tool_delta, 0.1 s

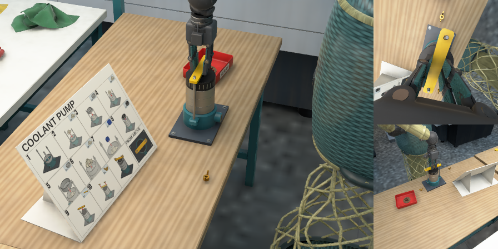R 46 911 1480, 0 100 1, 95 0 -31, 26. Camera 1131, 0 61 79, 100 0 0

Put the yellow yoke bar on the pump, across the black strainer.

R500500503500500500521
